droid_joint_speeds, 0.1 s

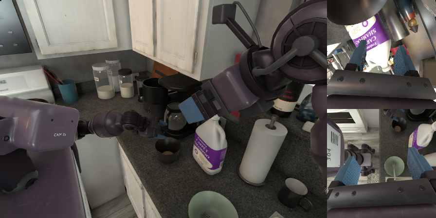R joints 82 59 -20 119 -57 83 -9, 389 -90 558, 0 73 -68, 98 12 13, 94. L joints 12 55 -14 136 29 -67 -4, 515 277 190, 82 -18 -54, 52 63 58, 55. Torso joints 301. Camera 174 -280 700, 45 73 -51, 85 -52 1

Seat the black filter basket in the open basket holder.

[0.00, 0.00, 0.00, 0.00, 0.00, 0.00, 0.00, 0.00, -0.14, -0.09, -0.03, -0.12, 0.51, 0.35, -0.02, 0.42, 0.000]
